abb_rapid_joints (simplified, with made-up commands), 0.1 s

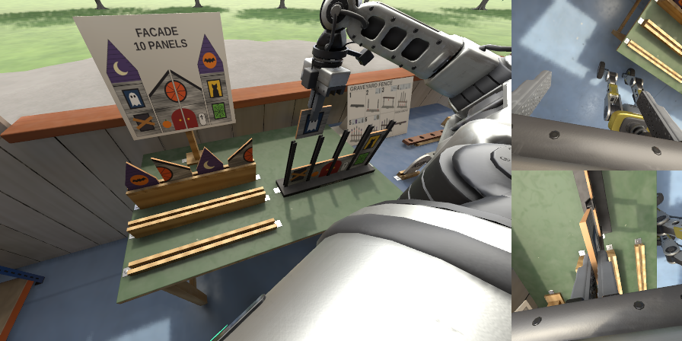R joints 87 86 -69 108 -84 107 -48, 352 -427 315, 0 0 -100, -95 32 0, 5. L joints 155 43 -127 72 -52 116 -158, 401 331 559, 0 0 -100, 0 -100 0, 110. Torso joints 477. Base. Head -37 47. Camera 104 -48 550, 55 -41 -73, -60 -80 0
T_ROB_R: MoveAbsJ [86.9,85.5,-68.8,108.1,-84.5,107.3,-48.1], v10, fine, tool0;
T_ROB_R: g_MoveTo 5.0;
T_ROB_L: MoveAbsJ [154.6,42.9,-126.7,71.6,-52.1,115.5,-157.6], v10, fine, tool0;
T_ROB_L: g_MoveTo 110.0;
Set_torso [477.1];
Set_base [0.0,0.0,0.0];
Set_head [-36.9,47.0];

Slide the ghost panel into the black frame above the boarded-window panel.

T_ROB_R: MoveAbsJ [86.1,86.0,-69.2,108.9,-84.7,106.0,-47.8], v40, fine, tool0;
T_ROB_R: g_MoveTo 0.0;
